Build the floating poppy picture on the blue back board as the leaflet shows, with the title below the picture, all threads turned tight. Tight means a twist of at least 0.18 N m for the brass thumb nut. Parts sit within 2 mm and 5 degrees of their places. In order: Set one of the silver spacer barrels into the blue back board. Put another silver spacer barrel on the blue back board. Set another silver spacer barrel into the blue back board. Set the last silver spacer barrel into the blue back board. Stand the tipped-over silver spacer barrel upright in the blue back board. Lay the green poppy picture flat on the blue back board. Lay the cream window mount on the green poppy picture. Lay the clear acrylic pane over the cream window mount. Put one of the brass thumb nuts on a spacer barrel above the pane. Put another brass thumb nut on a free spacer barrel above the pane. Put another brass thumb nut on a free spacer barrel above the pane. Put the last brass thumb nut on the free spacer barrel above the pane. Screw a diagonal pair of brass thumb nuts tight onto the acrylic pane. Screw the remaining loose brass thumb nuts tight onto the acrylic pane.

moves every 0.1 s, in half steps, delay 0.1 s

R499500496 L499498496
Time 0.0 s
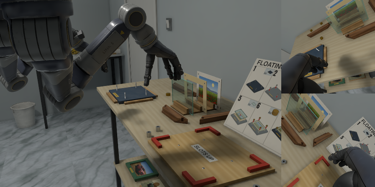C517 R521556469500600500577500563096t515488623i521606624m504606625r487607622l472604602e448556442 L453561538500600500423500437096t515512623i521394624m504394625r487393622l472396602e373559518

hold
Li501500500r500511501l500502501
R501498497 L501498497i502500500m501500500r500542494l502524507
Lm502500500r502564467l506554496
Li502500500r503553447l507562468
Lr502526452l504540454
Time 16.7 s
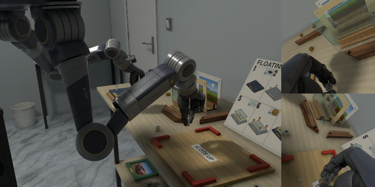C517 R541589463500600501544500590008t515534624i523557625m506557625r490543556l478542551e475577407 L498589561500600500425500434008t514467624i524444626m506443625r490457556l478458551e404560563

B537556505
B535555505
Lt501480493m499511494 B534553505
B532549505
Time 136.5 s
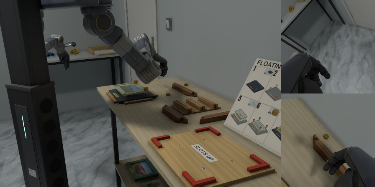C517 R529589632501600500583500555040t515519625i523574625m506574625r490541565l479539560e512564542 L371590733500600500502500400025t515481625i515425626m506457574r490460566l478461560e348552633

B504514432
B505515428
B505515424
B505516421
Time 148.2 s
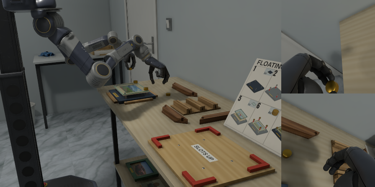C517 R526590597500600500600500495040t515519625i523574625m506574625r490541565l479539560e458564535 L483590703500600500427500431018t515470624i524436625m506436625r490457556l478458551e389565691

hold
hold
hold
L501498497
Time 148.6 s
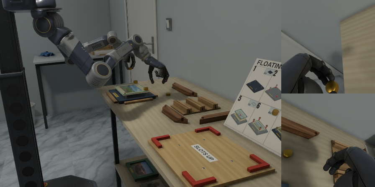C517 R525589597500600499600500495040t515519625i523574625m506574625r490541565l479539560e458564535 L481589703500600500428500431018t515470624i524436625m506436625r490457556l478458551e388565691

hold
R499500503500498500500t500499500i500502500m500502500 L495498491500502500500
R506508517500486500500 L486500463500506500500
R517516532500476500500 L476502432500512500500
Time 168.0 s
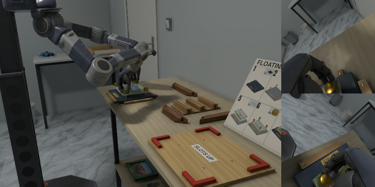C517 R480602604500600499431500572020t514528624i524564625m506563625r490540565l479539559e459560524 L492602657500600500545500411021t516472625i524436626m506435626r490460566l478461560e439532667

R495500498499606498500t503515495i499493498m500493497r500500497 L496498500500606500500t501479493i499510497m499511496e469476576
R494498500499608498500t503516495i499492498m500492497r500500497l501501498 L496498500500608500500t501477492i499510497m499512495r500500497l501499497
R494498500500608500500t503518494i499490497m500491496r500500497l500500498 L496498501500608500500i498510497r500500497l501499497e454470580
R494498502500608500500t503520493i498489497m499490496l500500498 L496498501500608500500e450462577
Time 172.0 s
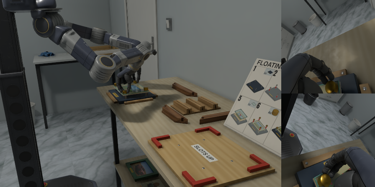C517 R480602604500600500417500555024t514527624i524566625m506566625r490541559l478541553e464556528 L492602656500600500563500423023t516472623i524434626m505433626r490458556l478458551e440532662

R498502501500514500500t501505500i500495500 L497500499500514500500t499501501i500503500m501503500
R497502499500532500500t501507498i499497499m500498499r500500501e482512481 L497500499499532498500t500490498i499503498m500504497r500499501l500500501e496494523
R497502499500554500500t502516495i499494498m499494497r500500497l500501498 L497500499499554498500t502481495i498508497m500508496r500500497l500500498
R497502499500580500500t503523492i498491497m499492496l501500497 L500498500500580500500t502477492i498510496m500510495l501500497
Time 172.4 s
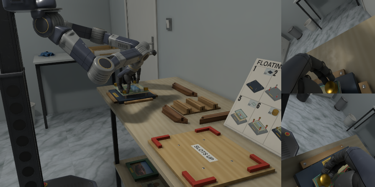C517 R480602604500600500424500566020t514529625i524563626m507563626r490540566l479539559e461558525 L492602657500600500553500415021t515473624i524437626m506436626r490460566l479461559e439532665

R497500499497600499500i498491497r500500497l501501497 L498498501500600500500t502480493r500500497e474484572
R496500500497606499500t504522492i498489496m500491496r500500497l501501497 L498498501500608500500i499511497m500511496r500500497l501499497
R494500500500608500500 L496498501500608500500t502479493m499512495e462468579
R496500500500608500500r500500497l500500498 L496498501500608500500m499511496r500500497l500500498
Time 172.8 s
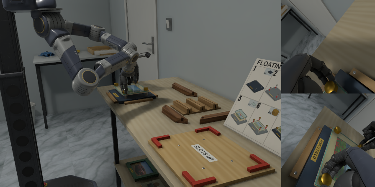C517 R480602603500600499484501599017t513531624i524564625m506563625r491540562l479540556e444569518 L492602656500600500485500401018t516470624i524438625m506437625r490460562l479461556e434529681

R496498501500608500500t505521492r500500497l500500498 L496498500500606500500t501481494i498509497m500509496r500499497l500500498e448464576
R496498501499606498500 L496498500500604500500t501479493i498510496m500510496l500500498
R496498501499602498500r499501497l500501498 L494498500498600501500t501478493r500499498l500499498e446464559
R496496501499586498500 L494498502498586501500t500479493i498511496r500499498l500499498
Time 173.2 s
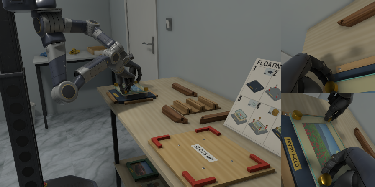C517 R479603603499600500561500579017t514531624i524563625m506563624r491540559l479540553e419581527 L492602656500600501418500443018t516470624i524438625m506437625r490459558l479460553e423521697

R496496500497570499500 L496498501498570501500e472464528
R493500498498564501500t505523492r500501499l500501499 L498500501498564501500
R495500498500560500500e525500497 L497500499498560501500i497513496m500512495r499499499l500499499e496450506
R496498500499558498500e576490492 L496500500498556501500
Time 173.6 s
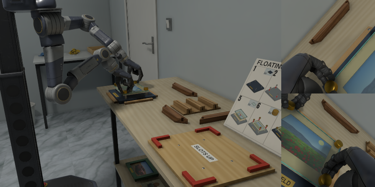C517 R479603603499600500595501532017t513531624i524563625m506562624r490541557l478541552e412584537 L492602656500600500400500499017t516469624i524437625m506436625r490459557l479459551e416513705

R496496501497546499500t505522492r500501499 L496498501499542498500
R498496501498522501500 L501496502499520498500
hold
L499498503
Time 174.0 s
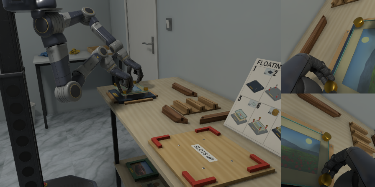C517 R479603603500600500600500500017t514531624i524563625m506563625r490542556l478542551e423582537 L492602656500600500405500530017t515469624i524437625m506436625r490458556l478459551e417503703

Lt500483494i499511496m500511495r500499500
R498496501499496498500t503513496i499494498m500495498 L498498501500496500500t500490497i499506498m500506498
R497494499499490498500t500501500i500499500m500499500 L498498501501488502500t500499500i500501500m500501500r500501500e502506499
R496496500500472500500t500499500i500501500m500501500 L497498499501472502500t500501500i499498500m500499500r500501500
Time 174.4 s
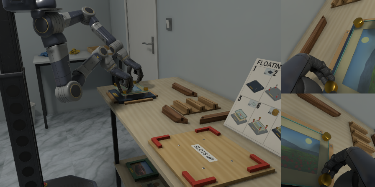C517 R479603603500600500600500501017t514531624i524563625m506563625r490542556l478542551e422582537 L492602656501600500404501529018t515469624i524437625m506436625r490457556l478458551e417503703

R496498500499446503500t500498500i500502500m500503500 L497498499500446500500t500503500i499497500m500498500
R496498500498428501500i500502500e434508506 L498498501500428500500e496570501
R498496501502418499500t500499500 L501498502502416499500m500499499e522558479
R500498500502408499500 L502498499502406499500m500500499e543548460
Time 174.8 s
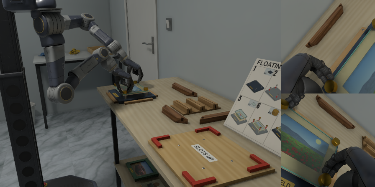C517 R479602603499600499593501536023t515529624i524567625m506566625r490542556l478542551e411584537 L491602656499600500400499494024t515472624i524433626m506432626r490458556l478459551e415513705

R500502496499400498500i500499500m500499499 L503498497499400498500
R502504493500398500500 L503500497500398500500e557540435
R500502496501396502500 L501500497501396502500
R501498497500392500500 L499498498503394501500e556532418
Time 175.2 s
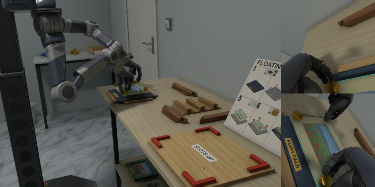C517 R479602603500600500545500589023t515528624i524566625m506566624r490542556l478542551e424579523 L492602657500600499430500428025t515473624i523433625m506433625r490458556l478459551e425523694

R500498500500390500500e617440487 L498500501502392499500
R501496502501392502500 L500498500500390500500t501498500
R499496503501392502500 L498498501498390501500e539522412
R499496503502394499500 L497500499500394500500
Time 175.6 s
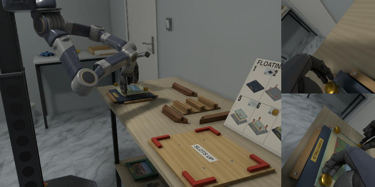C517 R479602603500600499466501594023t515528624i524566625m506566624r490542556l478542551e449566518 L493601657501600500505500400025t515473624i523433625m506433625r490458556l478459551e435530677

R499496503502408499500 L496500500500410500500
R497496503500448500500 L494500500500450500500i500499500r500500501l500500501
R496498501500484500500 L496498501500486500500t500501500r500500502
hold
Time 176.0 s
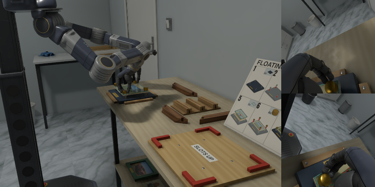C517 R480602604500600500417500556023t515528624i524566625m506566624r490542556l478542551e464556528 L492602656500600500563500422024t515472624i523433625m506432625r490458556l478459551e440533663

Ll500500501
Lr500500502l500500501
Rt500501500i499499500m500500501r500499505l500498504 Li500502500m500501500r500501508l501503507
R498500501500504500500t500504500i499495500m500497501r500498510l501497508 L496500501500502500500t500496500i500505500m500504500l501502507
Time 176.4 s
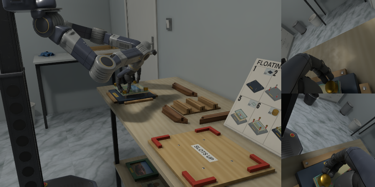C517 R480602603500600500417500555023t515528624i524566625m506566624r490542556l478542551e464556528 L492602656500600500563500422025t515473624i523432625m506432625r490458558l478459552e440533662

R498502501500508500500 L496500501500508500500r500501506
R497500499500522500500t500499500i500501500m500495500 L496500501500524500500i500505500m500504500
R497500499500542500500t501506499i500497499m500498499r500500501e474516471 L498500501500542500500t500499500i500502500m501500500e493494531
R497502499499568498500t503516495i499493497m500495497r500500497l500501498 L497500499500566500500t500489497i500505498m500504498r500500499l501500499
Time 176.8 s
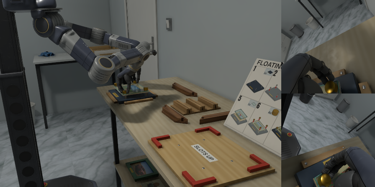C517 R479602604500600500422500562021t514528625i524564626m506564626r490540566l479539559e462558526 L492602657500600500556500417021t515471624i523436626m506435625r490460566l478461559e439533664

R497500499499592498500t503518495i499491498m500494497l501500497 L497500499500592500500t501480494i499509497m500508497r500500497l501500497
R495500498500604500500t503518494i498491497m500493497r500500497 L496500500500604500500t502476491i499511496m499511495e468480579
R496500500500608500500t504519494i498490497m499491497r500500497l501501497 L496498500500608500500t501478492r500500497
R496500500500608500500t504521492i498489496m499490495r500500497l501500497 L496498501500608500500t501477492i498511497m500512496r500500497l500500498e458466580
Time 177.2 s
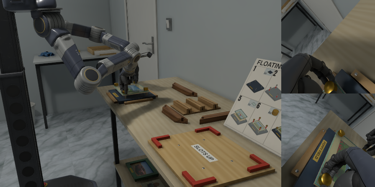C517 R479603603500600500474500597018t513531624i524564625m506564625r490540563l479539557e446567518 L493602656500600500496500400018t516469624i524438625m506436625r490460564l479461557e435530678

R496500500500608500500t505521492i498488496 L494498502500608500500t500478492i498511496l500500498
R496500501498608501500r500500497l500500498 L494498502500606500500r500500497l500499498e443466575
R496498501498606501500m500490496l500500498 L495498504498604501500e442460567
R496496501499592498500 L495498504498592501500t499478492m499512495r500499497l500499498
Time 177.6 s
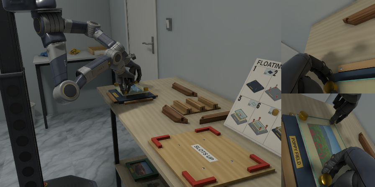C517 R479603603499600500553500585017t514531623i524563625m506563624r491540560l479539554e422580524 L492602656500600501424500435017t518469624i524438625m506436625r490460561l479460555e424523695

R496496500499574498500m500492497r500501498l500501499e447516563 L497498503499572498500e462468536
R493498498498562501500 L497500503499560498500
R493502498498558501500 L497500503498558501500t498479492r500499498l500499498
R496500500497556499500r499501499l500501499e531500492 L497500503498556501500e501448502
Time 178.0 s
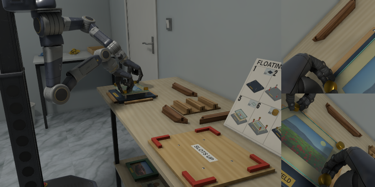C517 R479602603499600501592500539017t514531623i524563625m506562624r491541557l479540552e409584538 L492602656500600500401500490016t518468624i525438625m506435625r490459558l478459553e416515704

R496498500497554499500e581490493 L497500503500554500500
R496496501498540501500t503518494i498490497m500494497r499501499l500501499 L500498504500538500500m500514494r499499499
R500496500500518500500t503514496i499492498m500495498r500502499 L502496506500516500500t499481493
Rt504517495i498491497m500494497
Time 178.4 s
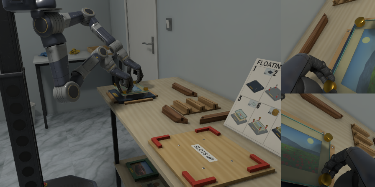C517 R479603603500600500600500502017t514531623i524563625m506563625r490542556l478541551e422583537 L491602656500600500404500528016t517467623i525438625m505434625r490458556l478458551e418503703

Rt504519494i498489497m500492497
Rt503515496i498491497m500495498
hold
Rt502511497i499494498m500496498 L501498504500496500500t498486496i498508498m500510496
R497496499500494500500t501503499i500498499m500499499 L500496504500490500500t499496499i499502499m500503499
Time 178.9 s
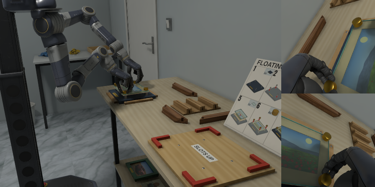C517 R479603603500600500600500501018t514530624i523564625m506563625r490543556l478542551e422582537 L491602656500600500405500530016t517467623i525438625m506434625r490458556l478458551e418502702

R497496499500480500500t500499500i500501500m500501500 L499496503500478500500t500501500i500499500m500499500
R496496500500454500500t500498500i500502500m500502500 L499498503500454500500t500502500i500498500m500498500
R496498500500432500500t499498500i500502500m500503500e434506502 L501498504500432500500t501503500i500498500m500498500
R498498501500420500500 L503496503502416499500e512566487
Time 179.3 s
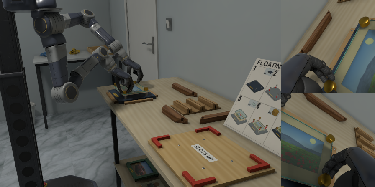C517 R479602603499600500598501519022t515529624i524566625m506565625r490543556l478542551e416583537 L491602656499600500401499514020t516469624i525436625m506431626r490458556l478458551e415509705

R500498500499408498500e507494469 L504496500501404497500e538554464
R501502497500400500500 L504498500501398497500m500501500
R500502496500396500500r500499501l500499501 L504500499502396499500m500502500e560542434
R500500496500396500500r500499502 L503500497501394502500
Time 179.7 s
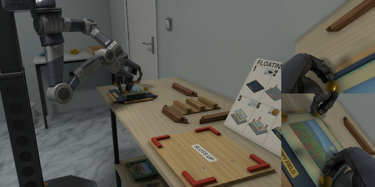C517 R479602604500600499565501576025t514527624i524567625m506567625r490543556l478542551e417582529 L492602657501600500415500447024t517472624i525434625m506431626r490458556l478458551e421522699

R501500497501394502500t501500500r500498504l500500503 L501498497500392500500e555532421
R500498500501392502500r500499504l500500503 L498498501500392500500t500498499
R498496501501390502500i500501500l500499502 L500498500500392500500t500497499e544526414
R499496503503390501500r500500502l500500502 L498500501501392502500
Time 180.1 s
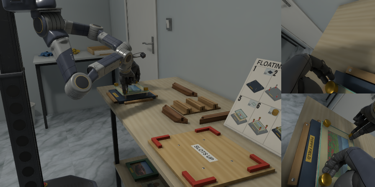C517 R479602603500600499490501600025t515527624i524567625m506567625r490541559l478541553e442569517 L492602656501600500480500402024t517472624i525434625m506433626r490458556l478458551e432529682

R500496504503394501500r500500502 L499498503501394502500
R497496503502402499500l501500502 L496498501500402500500
R497496503502440499500r500500502l501499502 L494498502500440500500
R496498501500480500500t500499500r500500502l501499503
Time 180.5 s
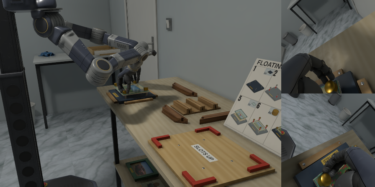C517 R480602603500600500422500563025t515527624i524568625m506567625r490541562l478541555e462557526 L493602656499600500556500417022t516471623i525434625m506433626r490458556l478458551e439533664

Rr500500502l500499503
Rr500500502l500500502
Rl500500501
Rr500499501 Lt500498500
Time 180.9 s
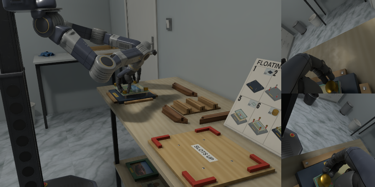C517 R480602603500600500417500555026t515526624i524568625m506567625r490541565l478539559e464556528 L492602656499600500563500422023t517471623i525434625m506433626r490458556l478458551e440533662

Rr500499501
L497498503
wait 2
Lt501497499
hold
R498500501500502500500t500504500i500496500m500496500 L496500501t499501500i499505500m501506499r501502510l501503509e503494497
R498500501500506500500 L496502501500506500500t499502501
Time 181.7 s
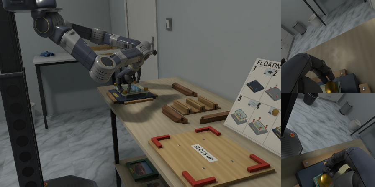C517 R480602603500600500417500556026t515526624i524568625m506567625r490540566l478539559e464556528 L492602657499600500563500422023t516471624i525434625m506433626r490458556l478458551e440533662

R496500501500518500500t500504500i500495500 L496500501500520500500t499502501i499502500m500503500
R498500501500536500500t500499500i500499500m500501500 L496500500499538498500t500492498i499501499m500502498r500500502l500500501
R497500499500562500500t501509498i499497499m500497499r500500499e457528461 L497500499499560498500t501481495i499505498m499505497r500500497l500500498
R497500499499588498500t503518494i499493497m500493497r500500497l501500498 L497500499500586500500t502475492i498509497m500509496l501500497e479488562
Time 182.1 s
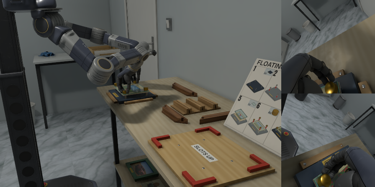C517 R480602604500600500426500567021t514528624i524564626m506564625r490540566l478539559e461559525 L492602657500600500550500413021t516473624i524437625m506436625r491460566l479461560e439533666

R497500497499604498500 L496498500502604499500
R496500500500608500500t502512497m500494498r500500497l501500497 L496498501500608500500i498511496m500511496r500500497l501499497e464476580
R496500501500608500500t502513496i498492498m500492497r500500497 L496498501500608500500
R496500501500608500500t503515496i498491498m500491497l500500498 L496498501500608500500t499479492r499500497l500500498e451468579
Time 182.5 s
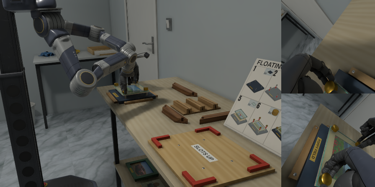C517 R480603603500600500491500600018t514531623i524564625m506565625r490540563l479540557e442570517 L492602656500600500479500402017t518469624i523437625m506436625r491460562l479461556e433529682

R496498500498608501500t503519494i498491498m500490496r500500497l500500498 L494498502500608500500t499478492m500510496r499500497l500500498e446460577
R496498500498606501500t504521493i498490497m500490496l500500498 L494500502500606500500
R496498501499596498500r500501497l500501498 L495498504500594500500e445464558
R496498500499578498500l500501498 L495498504498578501500t498479492r500499498l500499498
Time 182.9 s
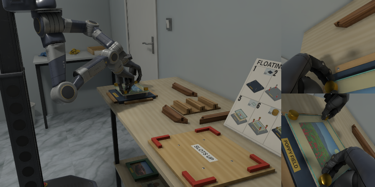C517 R479603603499600501566500575018t514531624i524563625m506564625r490540560l479540554e418581527 L492602656500600501414500448017t518469624i523437625m506436625r490460559l479461554e421522699

R495498498498566501500l500501498 L497500503498566501500e476462526
R495500498496560501500r499501498l500501498 L496500501500560500500
R496500500497556499500 L497498503500556500500t497481493i498513496r500499499l500499499
R497498499499556498500e540498493 L497500503498554501500e512436491
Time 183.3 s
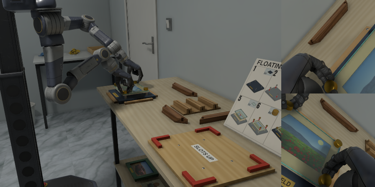C517 R479603603499600500595501530018t515530624i523563625m507563624r490541557l478541552e412583537 L491602656500600501400500500017t518468623i524436625m506435625r490459557l478460552e415513705

R497498499500544500500r500502499e566492500 L500498504497542499500
R497498499498520501500 L500496504499518498500m499513495r500498499
R497496499
Rt503518494i499492498m499492497
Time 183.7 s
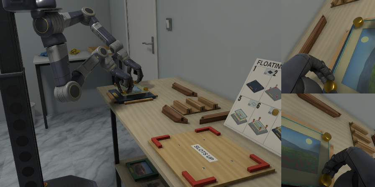C517 R479603603500600501600500501018t515531624i523563625m507563624r490543556l478541551e422582537 L491602656500600500404500529017t516468623i524436625m506435625r490458556l478459551e417503703

Rt502515495i500494498m499494497
hold
Ri499493498
R497494499m500493498
hold
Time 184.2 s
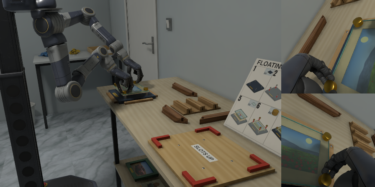C517 R479603603500600500600500501018t515531624i524564625m506564624r490543556l478541551e423582537 L491602656500600500404500529017t516468623i524436625m505435625r490457556l478459551e417503703

hold
R497494497500494500500t502511497i499494498m500495498 L500496504500492500500t499486495i499510497m501510496
R497494497500484500500t501504499i500498499m500498499 L499496503500482500500t500495499i500503499m500503499
R495496498500458500500t500499500i500501500m500501500 L499498503501458502500t500501500i500499500m500499500
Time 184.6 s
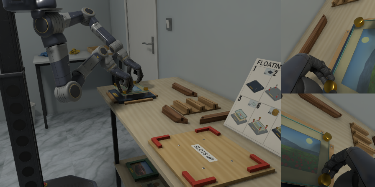C517 R479602603499600500600501505019t516530624i524565625m506564625r490543556l478541551e422582537 L491602656500600500404500526017t516468623i524437625m506435625r490457556l478459551e417504703

R495496498500434500500t499498500i500502500m500503500e429508504 L499498503502432499500t500502500i499498500m499498500e495566504
R497494499502422499500 L501496504501418497500i499498500
R498496501502412499500e498496477 L503496503502408499500e531556469
R500502500499402498500 L504498500500400500500e550548451
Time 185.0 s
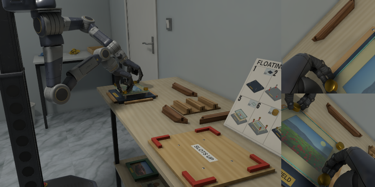C517 R479601603499600500585500552023t515529624i524567625m506567625r490543556l478541551e409584538 L491602657500600500403500477023t516470623i524432626m505432626r490457556l478459551e415516704

R500504496500398500500 L504500499502396499500m500501500e556542440
R500502496501396502500 L504500499502396499500i500502500e560538428
R501500497500394500500m500499500 L504498499502394499500
R502498499500392500500 L502496499500392500500e553534415
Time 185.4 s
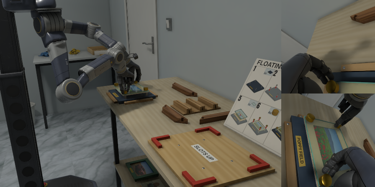C517 R479602603500600499524501597024t515528624i524567625m506567625r490543556l478541551e428577521 L492602657500600500447500415024t515472624i524434625m505433625r490457556l478459551e426526692

R500498500501392502500 L500498500500390500500t502497499
R499496503501392502500 L501498502500390500500e540520414
R499496503503392501500m500499499 L499500503500392500500t502497499i500499500
R499496503502396499500 L497498503500398500500t502496499
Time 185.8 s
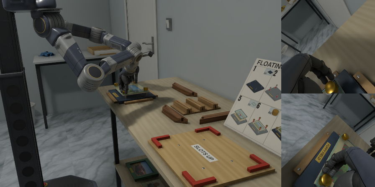C517 R479602603500600499446501584024t515528624i524567625m506567625r490543556l478541551e453563519 L492602657500600500527500404024t515472623i524434626m505433625r490457556l478459551e436532674

R497496503502432499500 L494500500500432500500
R497496503500474500500 L496498501500474500500
Rt500499500r500499501l500499501
R496498500500500500500 Lt502496500
